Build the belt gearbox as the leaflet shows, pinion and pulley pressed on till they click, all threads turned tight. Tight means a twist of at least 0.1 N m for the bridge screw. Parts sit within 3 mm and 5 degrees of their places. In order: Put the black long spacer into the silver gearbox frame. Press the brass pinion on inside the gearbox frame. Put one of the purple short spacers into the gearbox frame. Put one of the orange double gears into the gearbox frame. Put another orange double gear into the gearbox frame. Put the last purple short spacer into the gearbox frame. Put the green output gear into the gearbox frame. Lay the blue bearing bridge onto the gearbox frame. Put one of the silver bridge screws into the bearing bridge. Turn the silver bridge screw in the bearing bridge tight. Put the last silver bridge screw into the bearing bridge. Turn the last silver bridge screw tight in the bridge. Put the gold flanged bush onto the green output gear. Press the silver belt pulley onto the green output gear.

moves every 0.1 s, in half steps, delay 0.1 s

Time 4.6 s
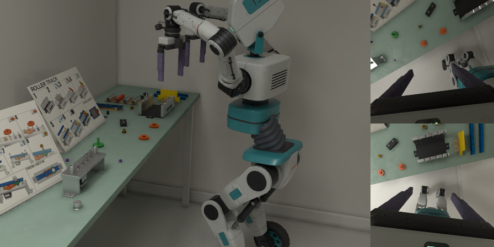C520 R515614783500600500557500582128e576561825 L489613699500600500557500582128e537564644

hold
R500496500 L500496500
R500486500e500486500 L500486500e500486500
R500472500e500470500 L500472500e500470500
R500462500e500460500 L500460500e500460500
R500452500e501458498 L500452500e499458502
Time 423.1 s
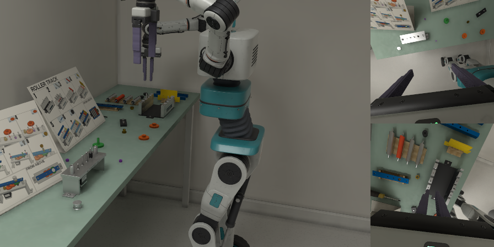C520 R455642802500600500600500494020e528568822 L468579618500600500527500596128e529533578

hold
hold
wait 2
Le511486511
Le523472524
Le525472525
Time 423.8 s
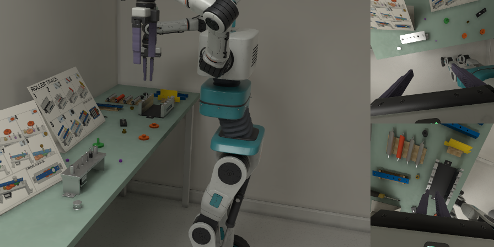C520 R455642802500600500600500494020e527568822 L468579617500600500527500596128e529533578

hold
hold
hold
hold
hold
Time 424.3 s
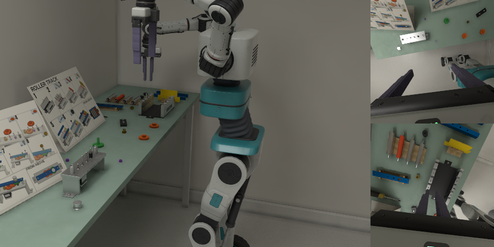C520 R455642802500600500600500494020e527568822 L468579617500600500527500596128e532529581

Le494506493
hold
hold
hold
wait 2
Le493506495
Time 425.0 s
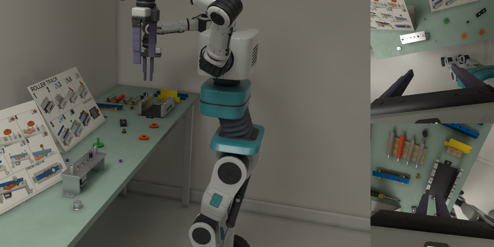C520 R455642802500600500600500494020e527568822 L469579618500600500527500596128e531530580

hold
hold
hold
Le494508493
hold
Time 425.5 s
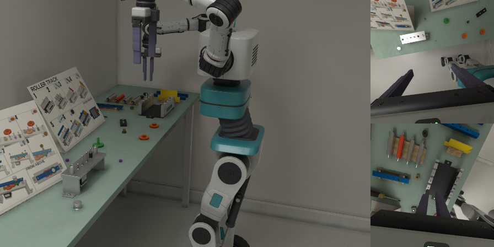C520 R455642802500600500600500494020e527568822 L469579618500600500527500596128e530531580

hold
hold
hold
Le493506495
hold
hold
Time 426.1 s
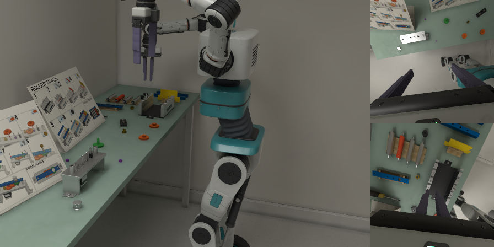C520 R455642802500600500600500494020e527568822 L469578618500600500527500596128e529533578

hold
Le495506496
hold
hold
Le495504496
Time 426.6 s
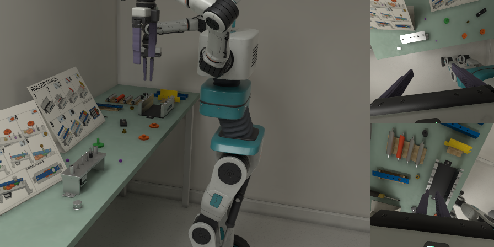C520 R455642802500600500600500494020e528568822 L468579617500600500527500596128e528534578

hold
hold
hold
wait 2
Le511488511
Le524472522
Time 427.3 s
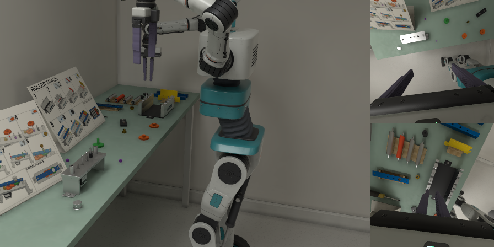C520 R455642802500600500600500494020e527568822 L468579618500600500527500596128e528534577

Le525472525
hold
hold
hold
hold
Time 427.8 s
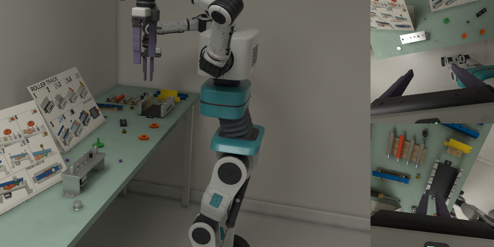C520 R455642802500600500600500494020e528568822 L468579618500600500527500596128e532530581

hold
Le496506494
hold
hold
hold
